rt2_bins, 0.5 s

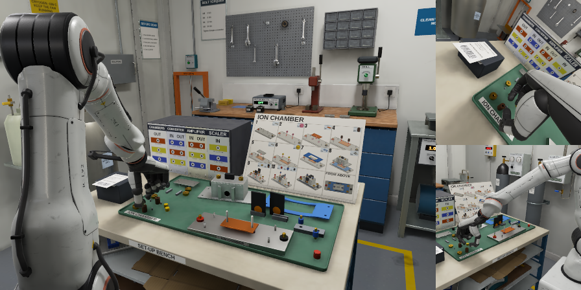R 578 262 39, 0 0 -100, 97 23 0, 11, tips 24 44 154, 25 90 157, 9 61 106, -14 57 94, -30 56 85. Base. Camera -169 -343 491, 88 40 -27, 40 -91 -3

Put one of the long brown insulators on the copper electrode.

0 127 132 107 128 128 128 235 128 128 128 128 128 128 128 128 128 128 128 128 128 128 128 128 128 128
